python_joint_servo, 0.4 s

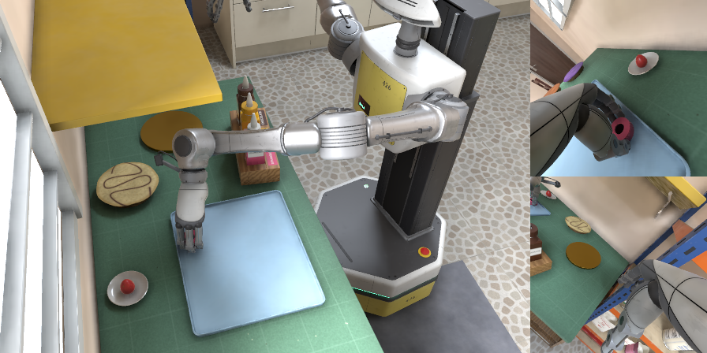R joints 83 119 -48 112 -70 81 -158, 407 -419 1064, 0 0 -100, 100 0 0, 104, tips 9 -10 133, 25 112 135, 7 113 135, -11 113 131. L joints 107 35 -109 74 87 -85 120, 793 180 842, 0 0 -100, -46 -89 0, 38, tips 14 -23 134, 25 -77 135, 6 -78 135, -11 -72 131. Torso joints 481. Base. Camera 960 938 1815, -31 -63 -71, -90 44 0
right.servo_j([1.440, 2.081, -0.835, 1.955, -1.218, 1.416, -2.762])
right.gripper.move(0.104)
right.move_thumb(0.009, -0.010, 0.133)
right.move_index(0.025, 0.112, 0.135)
right.move_middle(0.007, 0.113, 0.135)
right.move_ring(-0.011, 0.113, 0.131)
left.servo_j([1.875, 0.609, -1.909, 1.287, 1.518, -1.487, 2.086])
left.gripper.move(0.038)
left.move_thumb(0.014, -0.023, 0.134)
left.move_index(0.025, -0.077, 0.135)
left.move_middle(0.006, -0.078, 0.135)
left.move_ring(-0.011, -0.072, 0.131)
torso.move(0.481)
base.move(0.000, 0.000, 0.000)

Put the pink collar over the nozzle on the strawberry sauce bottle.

right.servo_j([1.440, 2.083, -0.836, 1.957, -1.217, 1.414, -2.763])
left.servo_j([1.934, 0.618, -1.906, 1.269, 1.563, -1.519, 2.040])
left.gripper.move(0.023)
left.move_thumb(0.014, -0.028, 0.134)
left.move_index(0.024, -0.073, 0.135)
left.move_middle(0.006, -0.075, 0.135)
